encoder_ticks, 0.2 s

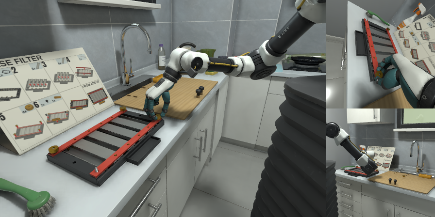R joints -5 43 114 44 -64 1, 428 -359 45, 0 1 -100, 96 28 0, 16, tips 16 33 123, 24 63 125, 5 65 126, -10 40 62, -21 39 56. Torso joints 356. Base. Camera 489 249 359, -12 -90 -43, -99 14 -2
1990,2541,3350,2546,1322,2057,16,16,33,123,24,63,125,5,65,126,-10,40,62,-21,39,56,356,0,0,2048

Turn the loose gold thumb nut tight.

2012,2382,3371,2224,1206,2326,1,17,50,117,22,53,121,5,52,120,-10,40,59,-21,39,54,356,0,0,2048
